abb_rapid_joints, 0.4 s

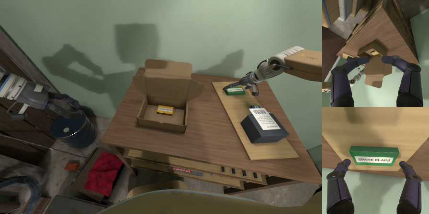R joints 92 47 -123 49 -37 14 20, 575 -540 45, 47 -4 -88, 8 100 0, 121, tips 0 -69 146, 0 68 147. L joints 116 60 -107 114 -54 26 7, 389 217 211, 11 -57 -81, 86 46 -21, 26, tips 0 22 130, 0 -21 130. Torso joints 527. Base. Head -9 50. Camera 96 -12 542, 63 -9 -77, -15 -99 0
T_ROB_R: MoveAbsJ [92.2,46.8,-123.0,48.7,-36.9,13.6,19.7], vmax, fine, tool0;
T_ROB_R: g_MoveTo 121.1;
T_ROB_R: Set_thumb [0.0,-69.3,146.1];
T_ROB_R: Set_index [0.0,68.3,146.6];
T_ROB_L: MoveAbsJ [115.8,59.7,-106.8,114.1,-53.9,26.1,6.9], vmax, fine, tool0;
T_ROB_L: g_MoveTo 26.3;
T_ROB_L: Set_thumb [0.0,21.6,129.7];
T_ROB_L: Set_index [0.0,-21.3,130.2];
Set_torso [527.3];
Set_base [0.0,0.0,0.0];
Set_head [-8.5,50.5];

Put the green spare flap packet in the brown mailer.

T_ROB_R: MoveAbsJ [89.0,45.7,-122.4,46.4,-34.7,13.9,19.8], vmax, fine, tool0;
T_ROB_R: g_MoveTo 121.5;
T_ROB_R: Set_thumb [0.0,-69.1,145.9];
T_ROB_R: Set_index [0.0,68.6,146.5];
T_ROB_L: Set_thumb [0.0,22.3,130.0];
T_ROB_L: Set_index [0.0,-21.2,130.3];
Set_head [-8.4,50.4];
